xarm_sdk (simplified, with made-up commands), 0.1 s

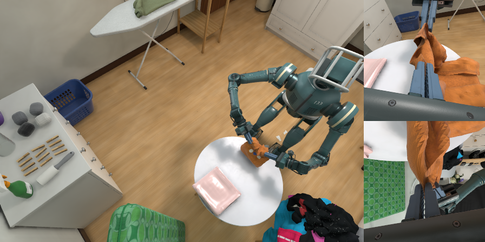R 512 -71 879, 17 87 -47, -98 8 -20, 4. L 505 54 873, 20 -90 -40, -90 -2 -43, 3. Base. Camera 1215 -14 2134, -34 -33 -88, -73 68 2
right.set_servo_cartesian([512.5, -71.0, 878.6, -157.1, 59.5, -74.7])
right.set_gripper_position(32)
left.set_servo_cartesian([504.5, 54.3, 873.4, -132.9, -54.4, -130.2])
left.set_gripper_position(21)
base.move(0.0, 0.0, 0.0)

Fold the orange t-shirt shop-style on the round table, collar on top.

right.set_servo_cartesian([487.4, -75.1, 872.9, -143.6, 56.4, -58.5])
right.set_gripper_position(50)
left.set_servo_cartesian([473.8, 50.5, 869.3, -125.2, -48.5, -140.2])
left.set_gripper_position(0)
base.move(-0.2, 0.0, 0.0)
